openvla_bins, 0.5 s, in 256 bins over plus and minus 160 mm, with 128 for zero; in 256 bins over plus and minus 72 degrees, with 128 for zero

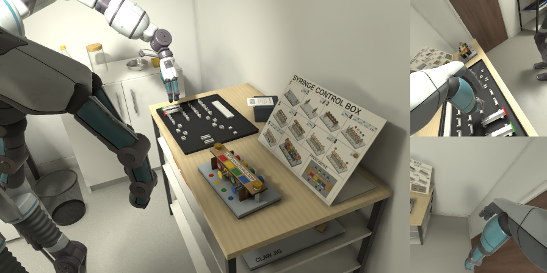R -131 40 313, 7 83 55, 99 2 -16, 119, tips 21 -14 152, 30 130 154, 6 130 155. L -153 -184 1423, 9 84 54, -40 -47 79, 23, tips 22 -36 153, 34 -79 155, 10 -80 155. Base. Camera 729, -7 -84 -54

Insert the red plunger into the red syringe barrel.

128 128 128 128 128 128 255 128 128 128 128 128 128 128 128 128 122 135 160 128 128 128 50 128 128 128 128 128 128 128 128 128 128 128 128
